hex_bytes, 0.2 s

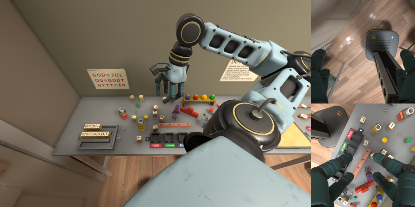R 40 326 313, -20 97 -11, -50 0 87, 31, tips 19 -24 131, 19 24 131, -19 24 131, -19 -24 131. L -345 297 -100, 0 100 0, 70 0 71, 112, tips 19 66 131, 19 -66 131, -19 -66 131, -19 66 131. Base. Head -46 50. Camera 594, 0 77 64, 100 0 0

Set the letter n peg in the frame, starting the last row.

5C88217A56FB7BBCD4B73800800800800800800800800800800800800800800800800800800000800800800800800800800800800800800800800800800800800
